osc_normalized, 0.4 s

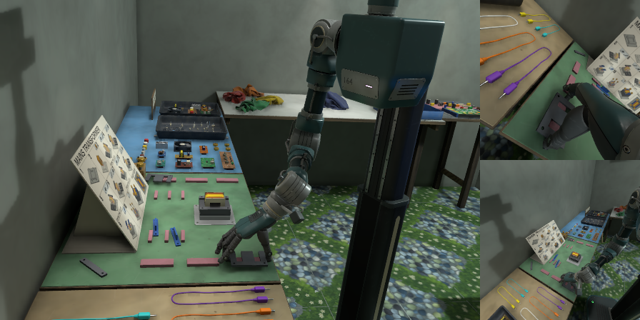R 400 21 18, 0 -1 -100, 95 -30 0, 96, tips 16 -8 124, 23 121 117, 3 99 126, -14 125 114, -31 110 99. Base. Camera 897 803 644, -47 -81 -35, -88 48 7

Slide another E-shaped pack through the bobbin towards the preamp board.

[0.000, 0.000, 0.000, 0.000, 0.000, 0.000, -0.84, 0.000, 0.000, 0.000, 0.000, 0.000, 0.000, 0.006, 0.025, -0.005, 0.000, 0.000, 0.000, 0.000, 0.000, 0.000, 0.000, 0.000, 0.000]
